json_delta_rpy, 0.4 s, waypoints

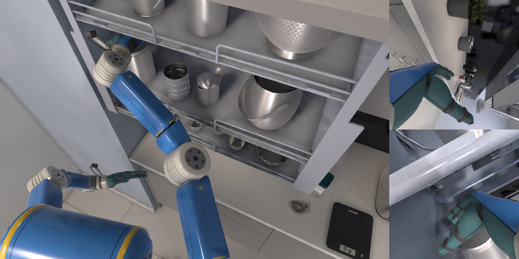R 731 237 738, 66 68 -33, 73 -68 6, 50, tips 8 -12 122, 21 54 125, 4 53 126. L 493 244 148, -2 -86 51, -62 41 66, 96, tips 15 13 123, 22 -106 124, 4 -107 125. Base. Camera 72 -205 1264, 54 19 -82, 27 -96 -4

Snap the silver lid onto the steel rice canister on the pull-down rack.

{"right": {"position": {"x": 0.7, "y": 0.9, "z": -4.0}, "rotation": {"roll": -0.1, "pitch": 0.5, "yaw": 0.0}, "grip": 0.53, "thumb": {"thumb_x": -0.1, "thumb_y": 0.0, "thumb_z": 0.3}, "index": {"index_x": 0.0, "index_y": -0.1, "index_z": 0.0}, "middle": {"middle_x": 0.3, "middle_y": 2.4, "middle_z": -2.5}}, "left": {"position": {"x": 0.5, "y": 0.6, "z": -0.2}, "rotation": {"roll": -0.1, "pitch": 0.0, "yaw": 0.0}, "thumb": {"thumb_x": 0.1, "thumb_y": 0.1, "thumb_z": 0.0}, "index": {"index_x": -0.1, "index_y": -0.2, "index_z": 0.0}, "middle": {"middle_x": 0.1, "middle_y": -0.5, "middle_z": -0.1}}, "base": {"forward": 0.0, "left": 0.1, "turn_left": 0.0}}
